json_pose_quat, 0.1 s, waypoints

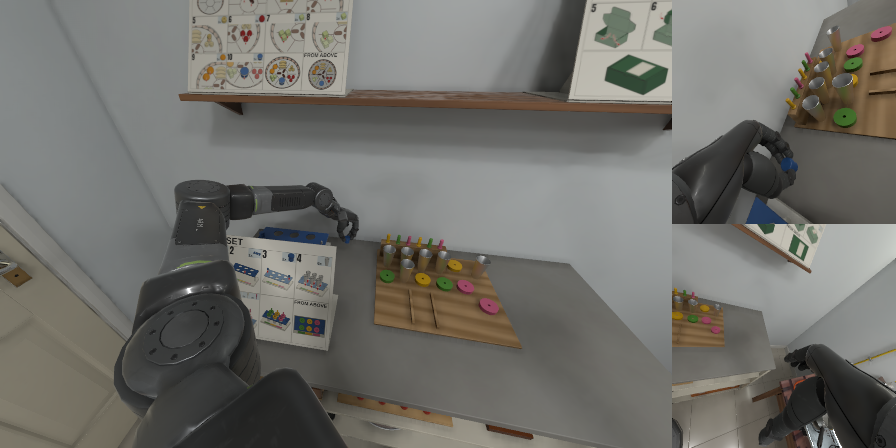R 351 -233 587, 0 0 -100, 100 0 0, 96, tips 15 -12 123, 21 106 124, 4 106 125, -13 107 122, -28 104 102. L 484 534 151, 0 0 -100, -100 8 0, 13, tips 15 -32 124, 24 -61 125, 6 -61 125, -10 -43 56, -22 -42 51. Base. Head 50 35. Camera 47 69 665, 52 63 -58, 77 -64 0
{"right": {"position": [0.351, -0.233, 0.587], "rotation": [0.003, -0.707, -0.707, 0.000], "gripper": 0.096, "thumb": [0.015, -0.012, 0.123], "index": [0.021, 0.106, 0.124], "middle": [0.004, 0.106, 0.125], "ring": [-0.013, 0.107, 0.122], "little": [-0.028, 0.104, 0.102]}, "left": {"position": [0.484, 0.534, 0.151], "rotation": [0.000, 0.678, -0.735, 0.002], "gripper": 0.013, "thumb": [0.015, -0.032, 0.124], "index": [0.024, -0.061, 0.125], "middle": [0.006, -0.061, 0.125], "ring": [-0.010, -0.043, 0.056], "little": [-0.022, -0.042, 0.051]}, "base": [0.000, 0.000, 0.000], "head": [0.880, 0.619]}

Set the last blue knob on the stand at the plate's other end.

{"right": {"position": [0.352, -0.234, 0.587], "rotation": [0.001, -0.707, -0.707, 0.001]}, "left": {"position": [0.459, 0.608, 0.153], "rotation": [0.002, 0.676, -0.737, 0.000], "gripper": 0.001, "thumb": [0.016, -0.045, 0.120], "index": [0.023, -0.053, 0.122], "middle": [0.006, -0.055, 0.122], "little": [-0.021, -0.041, 0.051]}, "head": [0.865, 0.607]}
